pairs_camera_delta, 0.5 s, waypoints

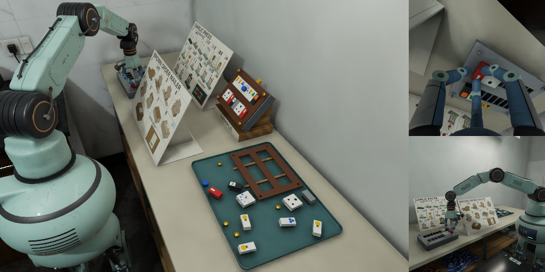R -338 -264 1447, 0 76 65, -45 -58 68, 22, tips 0 -20 146, 16 8 145, -16 8 146. Base. Camera 792, 0 -77 -64

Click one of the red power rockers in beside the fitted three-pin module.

position x=+0 y=+14 z=+11 rotation rx=-0.4 ry=+0.1 rz=+0.0 grip=+7 thumb thumb_x=+0 thumb_y=+0 thumb_z=+0 index index_x=+3 index_y=+4 index_z=+3 middle middle_x=-3 middle_y=+4 middle_z=+3 | base forward=+0 left=+0 turn_left=+0.0
